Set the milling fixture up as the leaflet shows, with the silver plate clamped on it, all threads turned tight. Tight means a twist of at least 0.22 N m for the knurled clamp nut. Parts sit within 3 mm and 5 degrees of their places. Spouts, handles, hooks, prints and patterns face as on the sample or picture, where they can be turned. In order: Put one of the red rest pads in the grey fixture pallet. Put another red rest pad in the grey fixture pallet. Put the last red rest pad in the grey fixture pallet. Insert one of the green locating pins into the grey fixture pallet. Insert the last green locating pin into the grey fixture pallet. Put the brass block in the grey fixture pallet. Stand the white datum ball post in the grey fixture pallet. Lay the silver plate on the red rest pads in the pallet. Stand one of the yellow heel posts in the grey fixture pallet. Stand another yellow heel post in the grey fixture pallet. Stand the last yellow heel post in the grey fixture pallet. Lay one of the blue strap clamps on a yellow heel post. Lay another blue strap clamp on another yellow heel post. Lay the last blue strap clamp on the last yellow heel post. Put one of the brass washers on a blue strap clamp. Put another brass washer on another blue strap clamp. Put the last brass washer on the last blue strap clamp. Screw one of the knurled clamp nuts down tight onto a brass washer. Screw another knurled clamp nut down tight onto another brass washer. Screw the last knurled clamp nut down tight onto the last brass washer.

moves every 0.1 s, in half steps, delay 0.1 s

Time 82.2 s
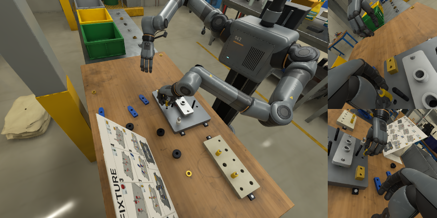C550 R489623431500600500491500400040t517519624i526575625m506575624r485575621e538555527 L516637377499600500571500429009t516465623i525438624m506442624r487445621e617604338

L503510497
L501510498
L500512500
L500512500
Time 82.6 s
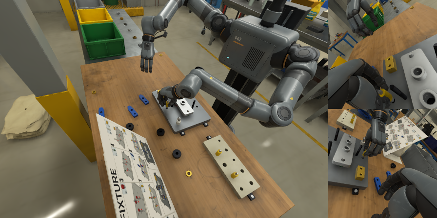C550 R489623431500600500491500400040t517519624i526575625m506575624r485575621e538555527 L517639377499600501571502429009t516465623i525438624m506442624r487445621e618605338

L500512500
L500510500
L500510500
L500510500
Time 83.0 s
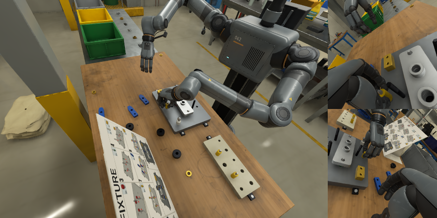C550 R489623431500600500491500400040t517519624i526575625m506575624r485575621e538555527 L517642377499600501571501429009t516465623i525438624m506442624r487445621e618606338

L500510500
L502508500
hold
R500500500 L500506500
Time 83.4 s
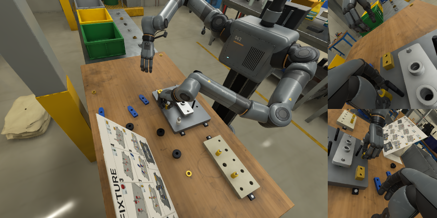C550 R489623432500600500491500400040t517519624i526575625m506575624r485575621e538555527 L517644377499600501571502429009t516465623i525439624m506442624r487445621e618607338

hold
L500500500500500500500
hold
hold
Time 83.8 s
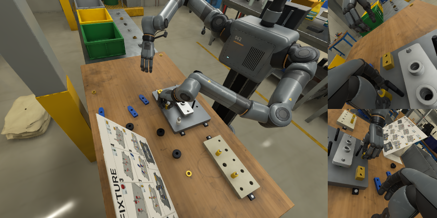C550 R489623432500600500491500400040t517519624i526575625m506575624r485575621e538555527 L517644377498600501571502429009t516465623i525439624m506442624r487445621e618607338

hold
hold
hold
L502500500t502489497i500506498m500504498
L502498500t501496499i500502499m500501499
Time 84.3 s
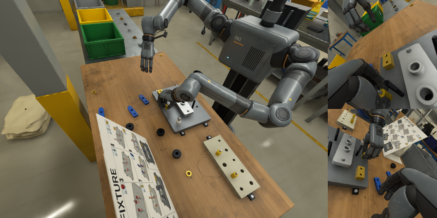C550 R489623432500600500491500400040t517519624i526575625m506575624r485575621e538555527 L516644377498600501571502430009t516465623i525439624m506442624r487445621e618607338

Lt500501500i500499500m500499500r500499500
L500496500t500501500i500499500m500499500r500498500
L500488500t500502500i500498500m500498500r500497500
L500476502t500502500i500498500m500498500r500497500
